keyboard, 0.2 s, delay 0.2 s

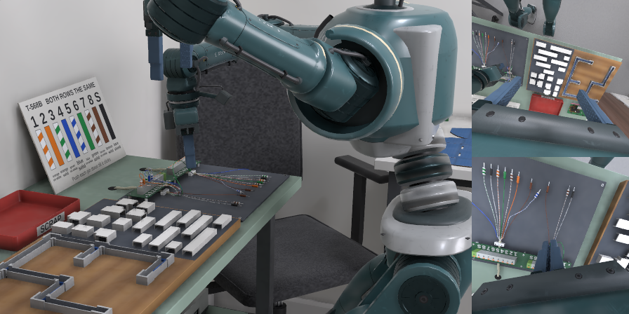R -92 495 1575, 9 100 -2, 10 -3 -99, 4. L -108 250 1339, 0 100 0, -35 0 -94, 110. Base. Camera 1376, 0 29 96, 100 -1 0

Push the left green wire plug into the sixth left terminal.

R> a11 w7 k1 q4 j7 x4
